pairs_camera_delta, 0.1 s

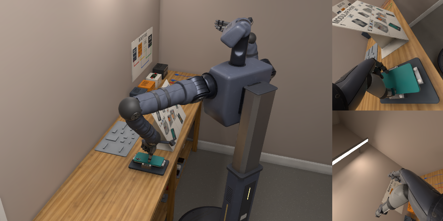R 315 -528 1951, -98 -18 1, 11 -54 84, 96, tips 15 -12 123, 21 106 124, 4 106 125, -13 107 122, -28 104 102. L -91 246 1716, -21 85 49, 3 50 -86, 32, tips 16 -14 125, 15 -77 126, 6 -44 75, -10 -40 66, -21 -39 60. Base. Camera 1135, 4 -87 -50

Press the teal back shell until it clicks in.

R: position x=-3 y=+0 z=+0 rotation rx=+0.0 ry=+0.1 rz=-0.1 | L: position x=-2 y=+2 z=+2 rotation rx=+0.7 ry=+0.2 rz=+0.0 grip=-3 thumb thumb_x=+1 thumb_y=-3 thumb_z=-1 index index_x=+0 index_y=+0 index_z=+0 middle middle_x=+0 middle_y=+0 middle_z=+0 ring ring_x=+0 ring_y=+0 ring_z=-1 little little_x=+0 little_y=+0 little_z=+0 | base forward=+0 left=+0 turn_left=+0.0
